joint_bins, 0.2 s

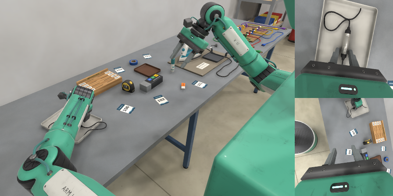R joints 50 51 -17 116 -95 103 134, 550 -292 304, 32 42 -85, 94 -1 35, 50. L joints 72 9 -80 52 49 -73 64, 818 83 20, 39 12 -91, 30 -95 0, 31. Torso joints 616. Base. Camera 98 307 663, 59 -55 -59, -69 -72 -2

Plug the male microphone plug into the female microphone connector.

128 128 128 128 128 128 128 116 128 129 128 129 128 127 128 72 128 128 128 128
